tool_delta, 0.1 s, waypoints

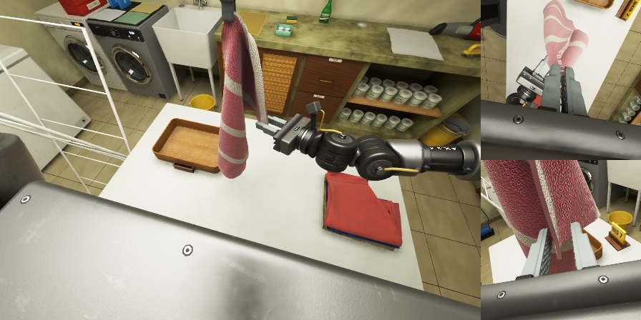R 68 378 367, -73 21 65, 67 0 75, 25. L -21 127 396, 0 100 0, 26 0 97, 4. Base. Head 15 58. Camera 789, 0 85 53, 100 0 0

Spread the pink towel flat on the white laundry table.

R500499500501500500488 L499500500500500501496 E496502
